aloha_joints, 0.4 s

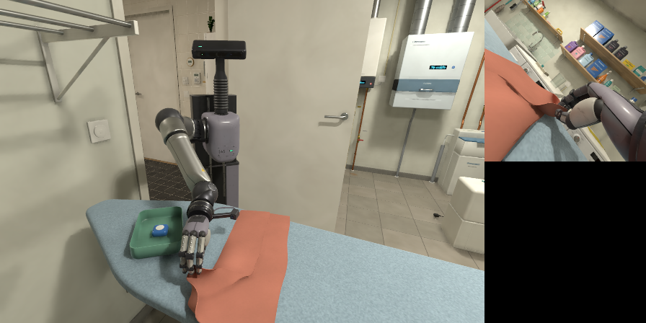R joints 115 21 24 72 -153 -42 131, 741 -242 912, 60 -23 -77, 72 -28 64, 2, tips 14 35 102, 17 48 104, 3 51 104, -11 49 102. Torso joints 680. Camera 1124 -288 1279, -88 33 -33, 34 94 1
[2.015, 0.368, 0.427, 1.257, -2.674, -0.740, 2.286, 0.03, 0.014, 0.035, 0.102, 0.017, 0.048, 0.104, 0.003, 0.051, 0.104, -0.011, 0.049, 0.102, 0.680]

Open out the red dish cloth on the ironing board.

[2.015, 0.368, 0.426, 1.257, -2.674, -0.740, 2.286, 0.16, 0.013, 0.026, 0.105, 0.017, 0.053, 0.106, 0.003, 0.052, 0.105, -0.011, 0.053, 0.102, 0.680]
